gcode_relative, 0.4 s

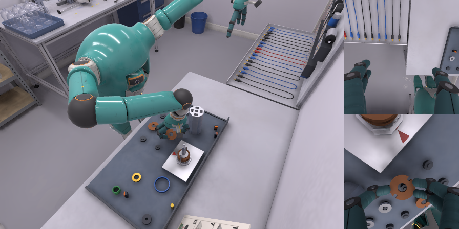R 465 -173 36, -19 -5 -98, -66 -73 16, 41, tips 0 -29 129, 12 28 130, -12 29 130. L 485 348 301, 0 0 -100, 0 -100 0, 126, tips 0 75 145, 12 -74 147, -12 -74 147. Base. Camera 748 -564 728, -38 54 -76, 83 55 -2

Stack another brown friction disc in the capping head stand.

T1 G91 G1 X6.3 Y-4.5 Z62.3 A-2.0 B-5.4 C-0.5 S26.1
